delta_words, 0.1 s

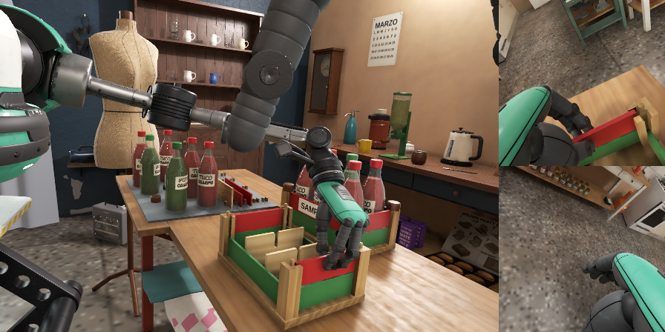R 58 9 120, -1 100 1, 100 1 -4, 96, tips 15 -12 123, 21 106 124, 4 106 125, -13 107 122, -28 104 102. L 153 268 514, -16 98 -13, -52 3 85, 2, tips 16 -38 124, 24 -54 126, 6 -55 125, -10 -43 56, -22 -42 51. Base. Camera 368, 1 21 98, 100 -6 0

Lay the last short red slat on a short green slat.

R left 1t500500500i500500500m500500500r500500500 L down 1 tipaway 0 close 1t500501500i500499500m500499500r500500500l500500500 B500500500
